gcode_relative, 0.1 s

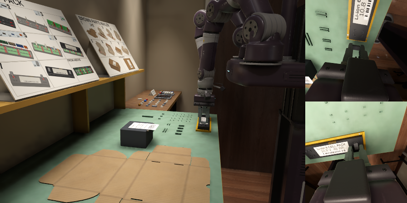R 236 -279 59, 1 0 -100, -1 -100 0, 21. L 240 -67 62, 0 1 -100, -100 3 0, 23. Base. Camera 225 1053 384, 23 -95 -21, -97 -23 1

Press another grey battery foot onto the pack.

T1 G91 G1 X-0.1 Y-0.4 Z2.8
T2 G91 G1 X-0.7 Y-9.7 Z-3.3 A-0.1 B-0.2 C0.6 S13.2
